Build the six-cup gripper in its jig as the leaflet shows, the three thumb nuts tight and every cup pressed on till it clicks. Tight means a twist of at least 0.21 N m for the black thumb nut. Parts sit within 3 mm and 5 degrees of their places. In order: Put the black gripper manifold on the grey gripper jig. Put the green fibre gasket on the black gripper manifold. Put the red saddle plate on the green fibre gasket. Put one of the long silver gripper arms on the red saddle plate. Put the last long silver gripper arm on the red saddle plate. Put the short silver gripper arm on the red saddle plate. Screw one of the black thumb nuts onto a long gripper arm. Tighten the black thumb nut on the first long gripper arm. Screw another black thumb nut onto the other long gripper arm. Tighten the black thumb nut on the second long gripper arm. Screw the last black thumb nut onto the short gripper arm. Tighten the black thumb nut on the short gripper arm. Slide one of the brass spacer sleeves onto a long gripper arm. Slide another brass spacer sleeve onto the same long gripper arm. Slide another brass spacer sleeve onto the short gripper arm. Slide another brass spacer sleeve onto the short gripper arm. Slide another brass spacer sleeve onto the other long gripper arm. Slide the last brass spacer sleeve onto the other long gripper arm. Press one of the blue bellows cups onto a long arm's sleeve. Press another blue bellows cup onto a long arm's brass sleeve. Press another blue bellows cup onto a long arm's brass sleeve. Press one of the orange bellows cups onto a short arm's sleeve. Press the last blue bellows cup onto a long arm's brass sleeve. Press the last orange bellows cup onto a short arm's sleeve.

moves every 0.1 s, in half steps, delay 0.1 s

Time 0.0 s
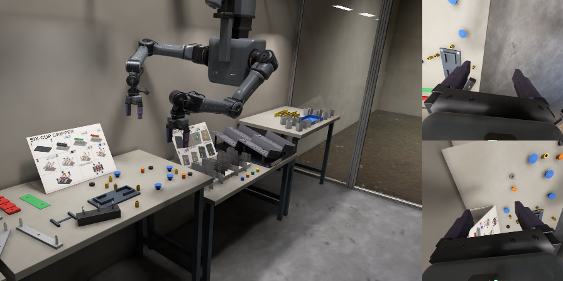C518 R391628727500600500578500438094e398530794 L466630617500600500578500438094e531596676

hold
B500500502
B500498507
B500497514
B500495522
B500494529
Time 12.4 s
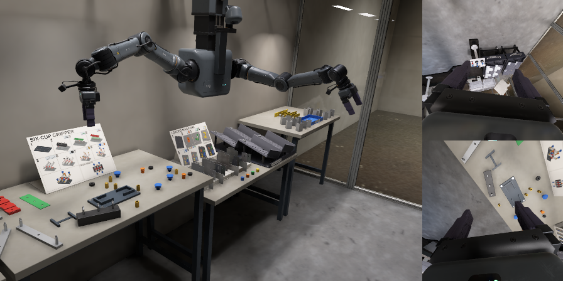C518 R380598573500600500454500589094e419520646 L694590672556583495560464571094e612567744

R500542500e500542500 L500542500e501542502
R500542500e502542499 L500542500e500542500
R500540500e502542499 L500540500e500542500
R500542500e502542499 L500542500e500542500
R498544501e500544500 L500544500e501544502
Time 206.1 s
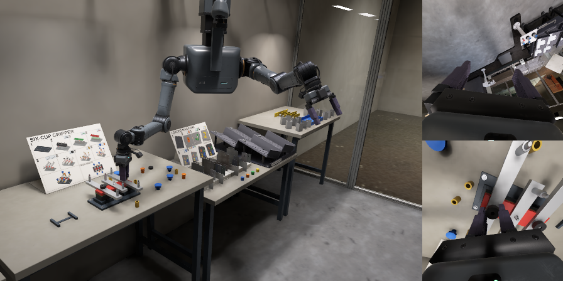C518 R399684631500600500470500405029e433632712 L624581575545583466588464529094e592561680

R498502501500598500500
R498502501498598501500
R498502501498600501500
R498502501500600500500
R498502501500598500500
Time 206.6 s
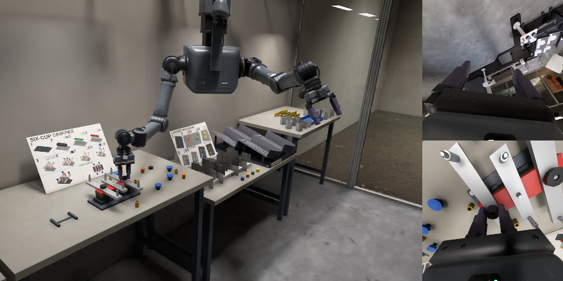C518 R399684631500600500405500468029e430630709 L624581575545583466588464529094e592561680

R498502501498598501500
R497502499498598501500e496494487
R497502499500598500500e499498494
R497502499500600500500e501500497
R498502501500600500500
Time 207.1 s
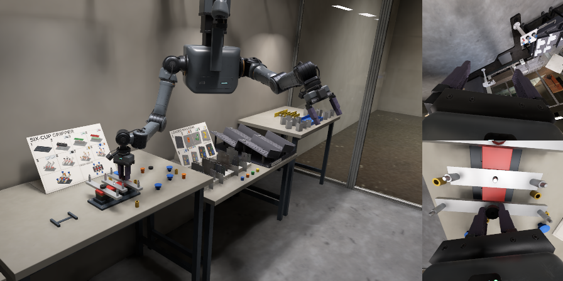C518 R399684631500600500413500549029e429629706 L624581575545583466588464529094e592561680

R498502501500598500500e499496489
R497502499500598500500e501498493
R497502499498572501500
R498502501498532501500
hold
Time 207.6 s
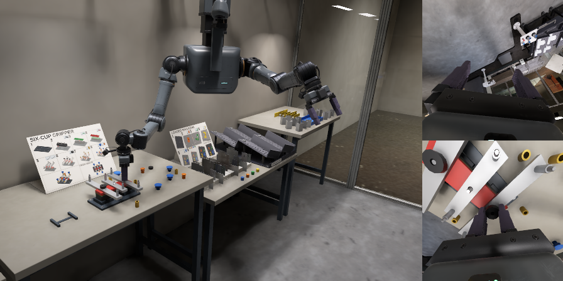C518 R399684631500600500473500596029e428628704 L624581575545583466588464529094e592561680

hold
R500500500500500500500
hold
hold
hold
R498500501500500500510
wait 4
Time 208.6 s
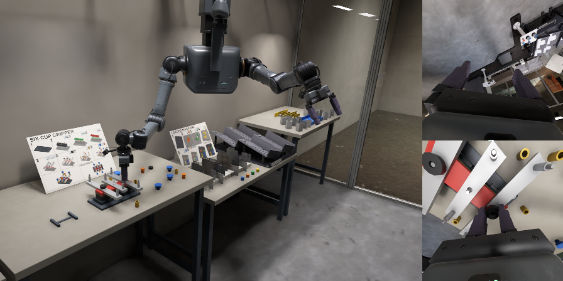C518 R399684631500600500475500597033e427628704 L624581575545583466588464529094e592561680

hold
R502500499500494500500
R502502499500458500500
R500502500500418500500
R498502501500398500500
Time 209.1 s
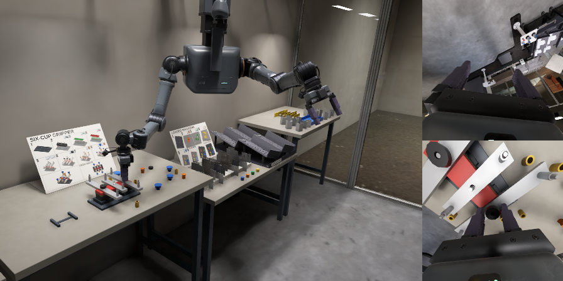C518 R399684631500600500454500589039e428629705 L624581575545583466588464529094e592561680

R498500501500394500500
R500500500500392500500
R500500500500392500500
R500500500500394500500
R500500500500394500500
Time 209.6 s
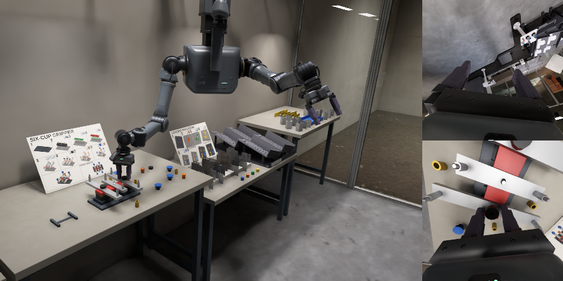C518 R399685631500600500400500496039e432631711 L624581575545583466588464529094e592561680

R500500500500394500500
R500500500500394500500
R500500500500394500500
R500500500500394500500
R500500500500394500500
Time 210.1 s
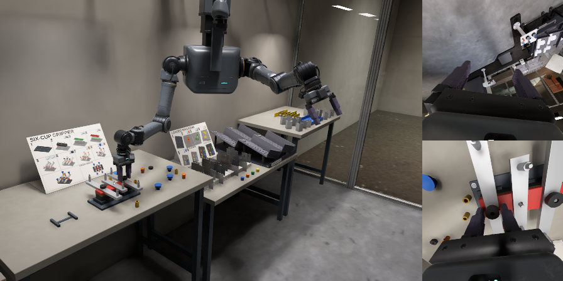C518 R399685631499600500444500417039e434632713 L624581575545583466588464529094e592561680

R500500500500394500500
R500500500500394500500
R500500500502394499500
R500500500502394499500
R500500500500392500500
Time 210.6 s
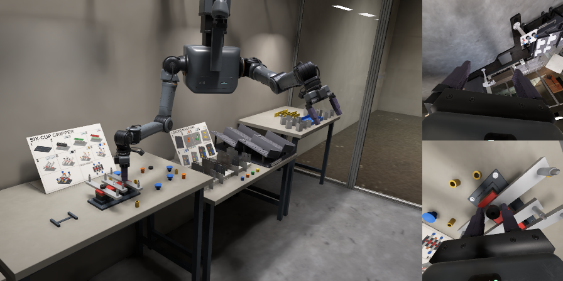C518 R399685631499600500551500414039e436633713 L624581575545583466588464529094e592561680

R500500500500392500500
R500500500502394499500
R500500500502394499500
R500500500500394500500e500494478
R500500500500394500500
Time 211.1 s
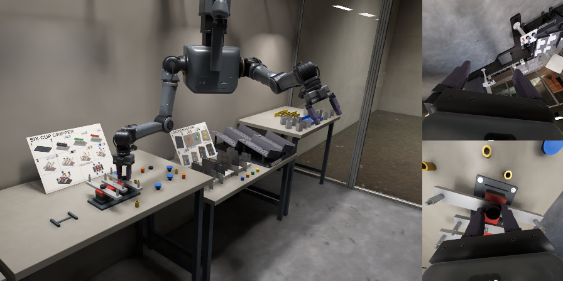C518 R399685631499600500599501490039e437632711 L624581575545583466588464529094e592561680

R499500498500394500500
R500500500502394499500
R500500500503394501500
R500500500501392502500
R500500500500394500500e494494483
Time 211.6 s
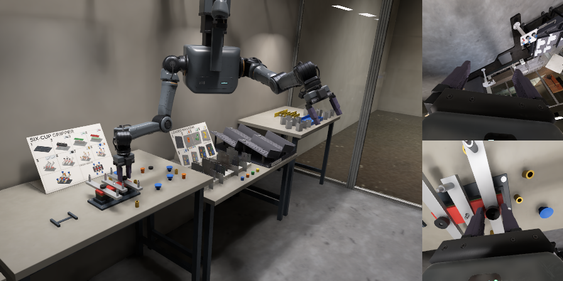C518 R399685631499600500560501580039e436630705 L624581575545583466588464529094e592561680

R500500500502394499500e500496491
R500500500502394499500e502500499
R502500499500392500500e500500500
R500500500500392500500e500500500
R500500500500394500500e500500500
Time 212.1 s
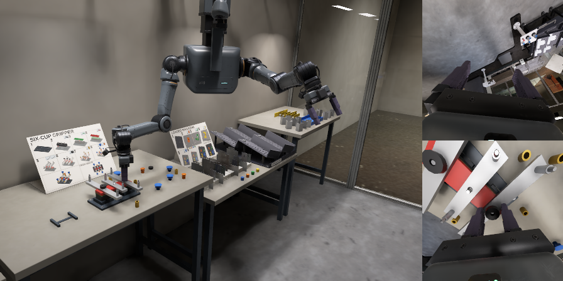C518 R399685631500600500452500588039e435629703 L624581575545583466588464529094e592561680

R500500500500394500500e501500502
R500500500501392502500e501500502
R500500500501392502500e499500498
R500500500500394500500e499498494
R500500500500398500500
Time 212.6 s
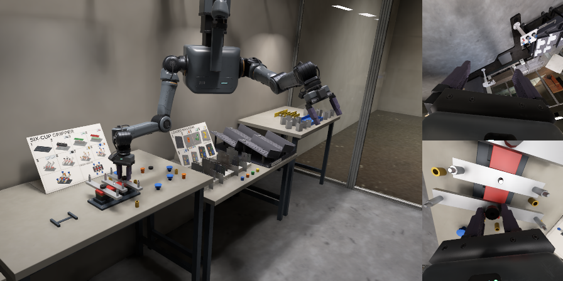C518 R399685631499600500401499515039e435629703 L624581575545583466588464529094e592561680

R500500500500434500500e496496493
R500498500500476500500
R501500502
hold
R499500498500502500461
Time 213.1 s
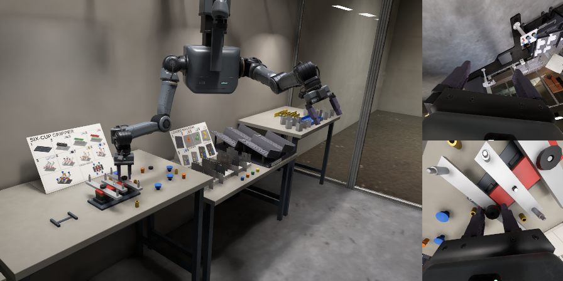C518 R399685631499600499403499475039e435629701 L624581575545583466588464529094e592561680

hold
hold
hold
hold
hold
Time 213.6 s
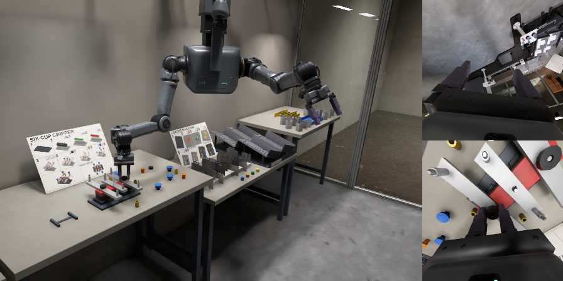C518 R399685631499600499403499475029e434629701 L624581575545583466588464529094e592561680

R498500501500504500500
R498500501500540500500
R498500501500584500500
R498500501500604500500
R500500500500606500500
R498500501500606500500
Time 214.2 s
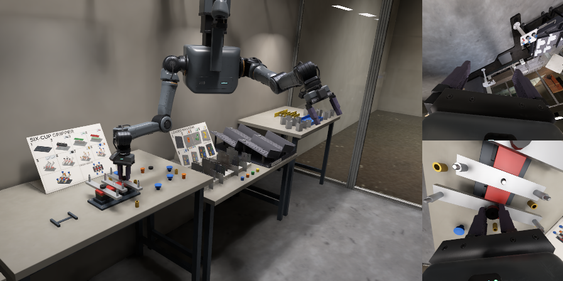C518 R399685631499600500404499528029e436630705 L624581575545583466588464529094e592561680

R498500501500606500500
R498500501498606501500
R500500500498606501500
R500500500497606499500
R498500501497606499500
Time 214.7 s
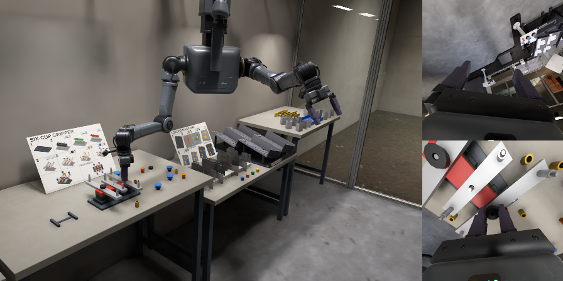C518 R399685631499600500474500597029e437632710 L624581575545583466588464529094e592561680

R498500501500606500500
R498500501500606500500
R498500501498606501500
R500500500498606501500
R498500501498606501500
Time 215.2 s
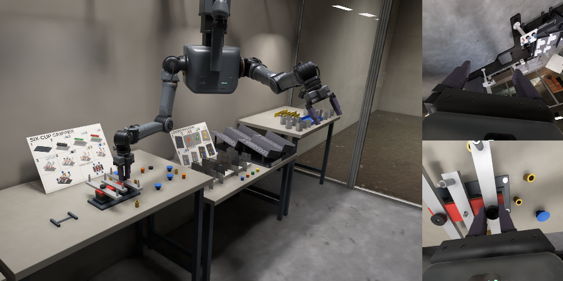C518 R399685631500600500576500565029e436633713 L624581575545583466588464529094e592561680

R498500501498606501500
R498500501498606501500
R498500501498606501500
R498500501500606500500
R498500501500606500500
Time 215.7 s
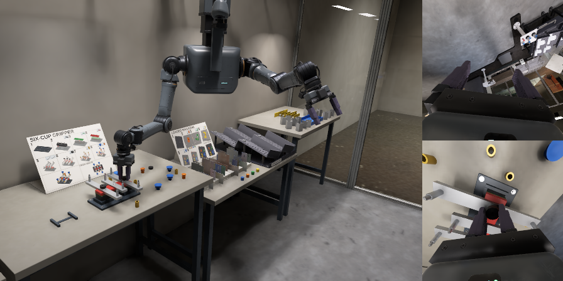C518 R399685631500600500598500478029e435633714 L624581575545583466588464529094e592561680

R500500500500604500500
R500500500500606500500
R498500501500606500500e486492480
R498500501500606500500
R498500501498606501500
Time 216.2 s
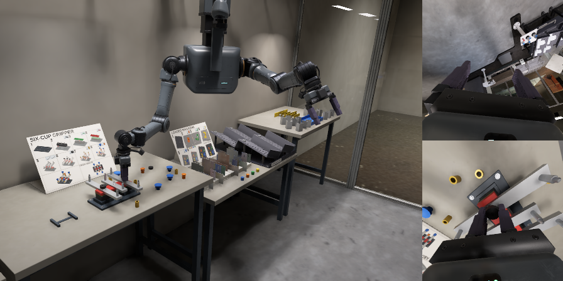C518 R399685631500600500532500405029e432631710 L624581575545583466588464529094e592561680

R500500500498606501500
R500500500500606500500
R500500500498606501500e496496487
R500502500498606501500e502500499
R498502501497606499500e503502501
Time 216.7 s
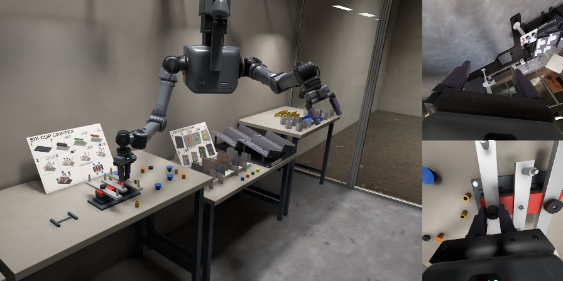C518 R399685631499600500436500423029e429629705 L624581575545583466588464529094e592561680

R498502501498606501500e504502503
R498502501500606500500e503500501
R500502500500606500500e503500501
R500502500498606501500e503500501
R500502500498606501500e502500499
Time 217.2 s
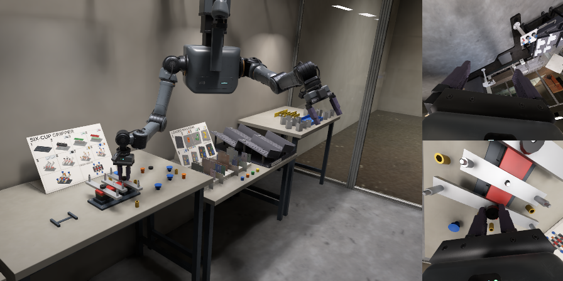C518 R399685631500600500401500515029e429629705 L624581575545583466588464529094e592561680

R500502500500608500500e498498496
R498502501500608500500e499496494
R500502500500602500500
R500502500500564500500e498496492
R500502500500522500500
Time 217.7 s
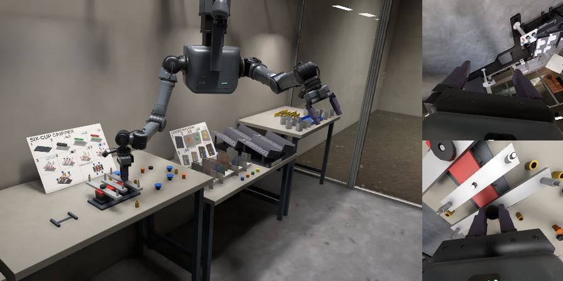C518 R399685631500600500466500594029e428628703 L624581575545583466588464529094e592561680

hold
R500500500500500500500
hold
R500500500500498500510
hold
R500500500500500500500
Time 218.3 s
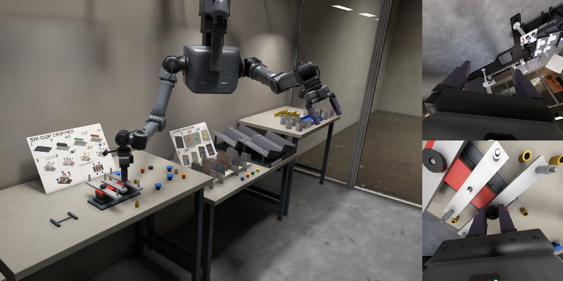C518 R399685631500600500470500595029e428628704 L624581575545583466588464529094e592561680

hold
R500500500500494500500
R500500500500458500500
R500502500500416500500
R500502500500398500500
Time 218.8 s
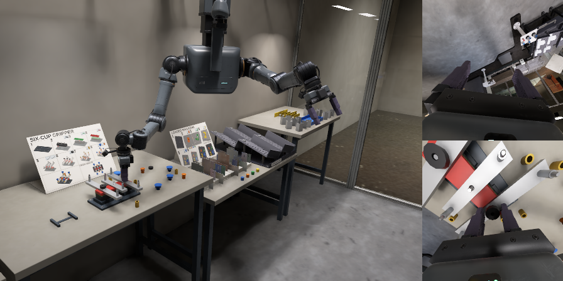C518 R399685631500600500449500586039e429629705 L624581575545583466588464529094e592561680

R500500500500394500500
R500498500500392500500
R498500501500392500500
R499500503500394500500
R500500500500394500500
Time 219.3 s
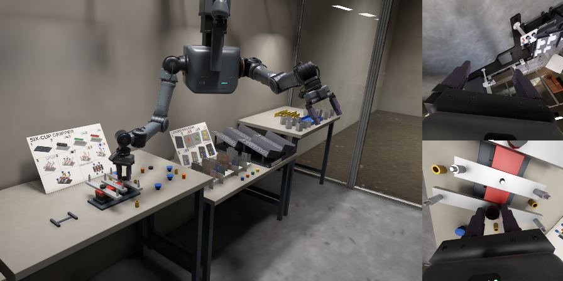C518 R399685631500600500400500500039e432631711 L624581575545583466588464529094e592561680

R500500500500394500500
R500500500500394500500
R500500500500394500500
R500500500500394500500
R500500500500394500500
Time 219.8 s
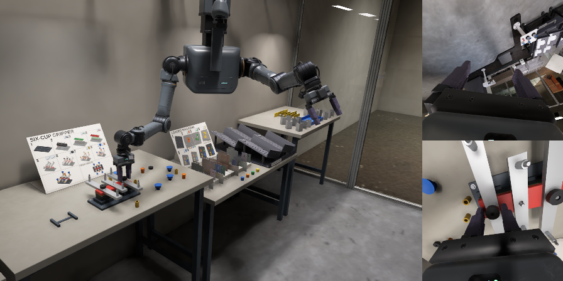C518 R399685631499600500440500420039e434632713 L624581575545583466588464529094e592561680

R500500500500392500500
R500500500502394499500
R500500500502394499500
R502500499500394500500
R502500499500394500500
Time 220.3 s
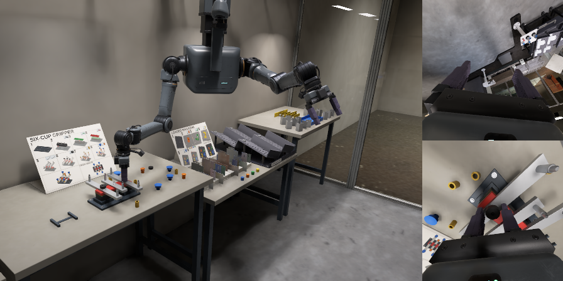C518 R399685631499600500538500407039e436633714 L624581575545583466588464529094e592561680

R500500500502394499500
R498500501502394499500
R500500500500392500500e501494479
R500500500500392500500
R500500500502394499500
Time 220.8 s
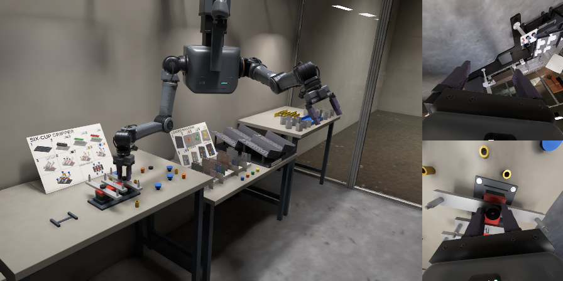C518 R399685631499600500599501485039e437632711 L624581575545583466588464529094e592561680

R500500500502394499500
R500500500500394500500
R499500498500394500500
R500500500500394500500
R500498500500394500500e496494487
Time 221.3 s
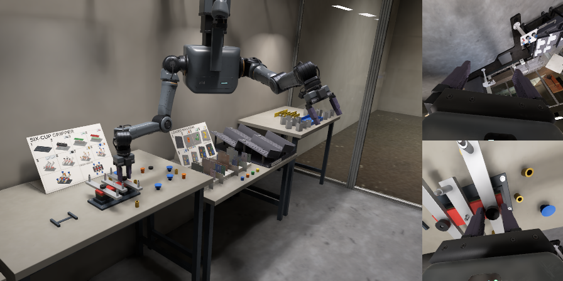C518 R399685631499600500564501577039e435630705 L624581575545583466588464529094e592561680

R500500500503394501500e498500496
R500502500503392501500e500500500
R500500500500392500500e500500500
R500500500500394500500e500500500
R501500502500394500500e501500502
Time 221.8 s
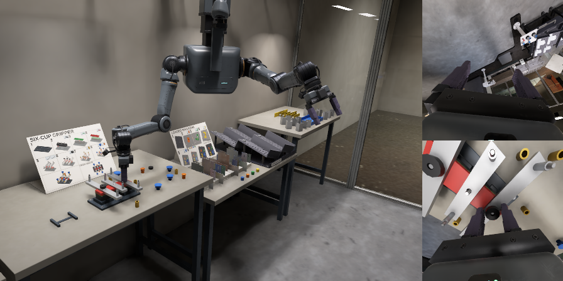C518 R399685631499600500466500594039e435629703 L624581575545583466588464529094e592561680

R501500502500392500500e500500500
R500500500500392500500e500500500
R499500498501392502500e499500498
R500500500501394502500e497498495
R500500500502398499500e498496492
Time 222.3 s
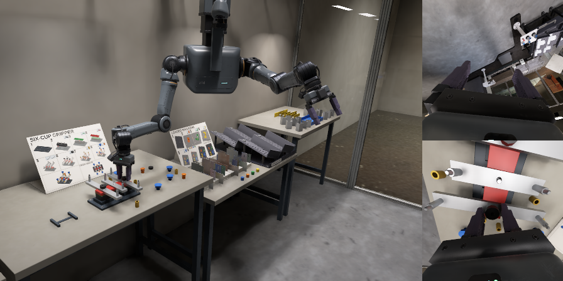C518 R399685631499600500402499519039e434629703 L624582575545583466588464529094e592561680

R500500500500434500500
R500500500500476500500
hold
hold
R499500498500502500461
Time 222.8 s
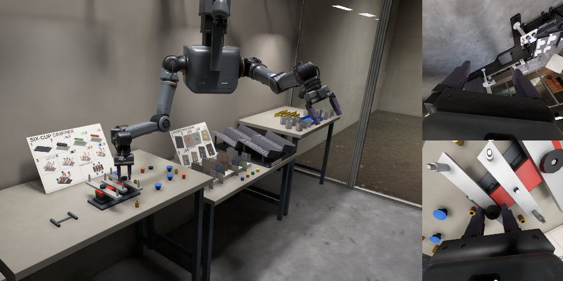C518 R399685631499600500405499469039e434629702 L624581575545583466588464529094e592561680

R500500500
hold
hold
hold
hold
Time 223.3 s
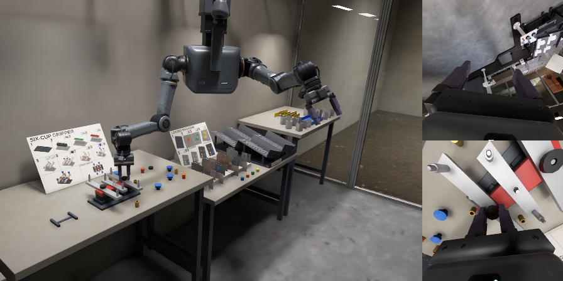C518 R399685631499600500405499470029e434629702 L624581575545583466588464529094e592561680

R500500500500504500500
R500500500500540500500
R500500500500584500500
R500500500498604501500
R500500500498606501500
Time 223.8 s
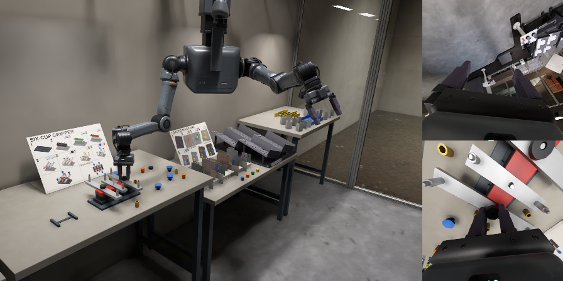C518 R399685631499600500400499502029e435629704 L624581575545583466588464529094e593561680

R500500500500606500500
R500500500500606500500
R500500500498606501500
R498500501498606501500
R498500501498606501500
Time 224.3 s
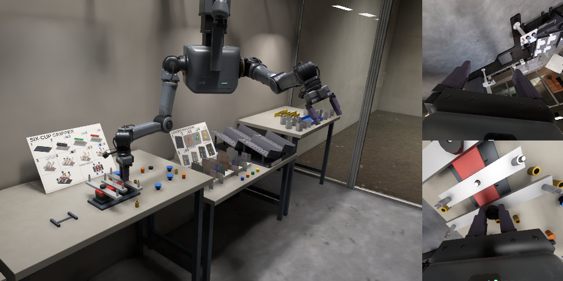C518 R399685631499600500450500587029e437632709 L624581575545583466588464529094e592561680

R498500501500606500500
R498500501499606498500
R498500501498606501500
R498500501498606501500
R498500501498606501500
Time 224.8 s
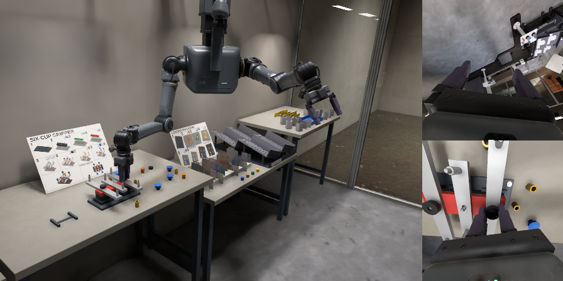C518 R399685631500600500548500588029e437632713 L624581575545583466588464529094e593561680

R498500501498606501500
R498500501498606501500
R498500501500606500500
R498500501500606500500
R499500503500606500500
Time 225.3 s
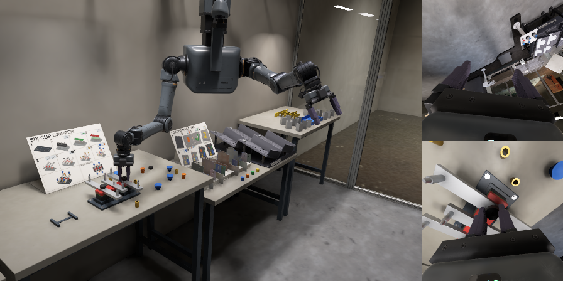C518 R399685631500600500600500504028e435632713 L624581575545583466588464529094e592561680

R501500502500606500500
R501500502500606500500
R501500502500606500500
R501500502500606500500
R500500500498604501500
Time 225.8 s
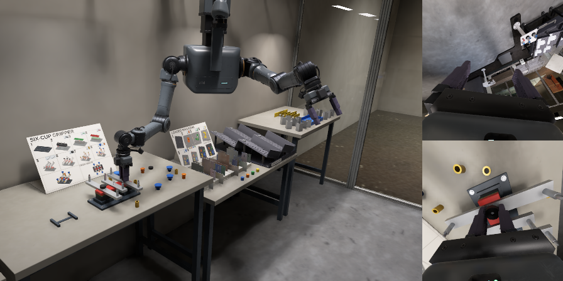C518 R399685631499600500555500417028e433632711 L624581575545583466588464529094e592561680

R500500500498606501500e488492477
R500500500499606498500
R500500500499606498500
R500500500498606501500e497496490
R500500500498606501500e502500499
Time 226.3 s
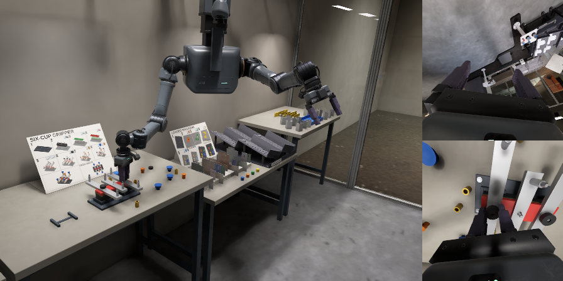C518 R399685631500600500457500410028e430629705 L624581575545583466588464529094e592561680

R500500500498606501500e503502501
R500500500498606501500e503502501
R500500500498606501500e504502503
R500500500498606501500e503502501
R500500500498606501500e504502503
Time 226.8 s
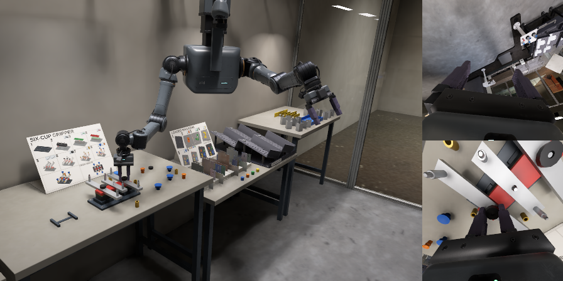C518 R399685631500600500400500499028e430629705 L624581575545583466588464529094e592561680

R500500500498606501500e501500502
R500500500500608500500e497498495
R500500500500608500500e496496493
R500500500500602500500e498496492
R500500500500566500500
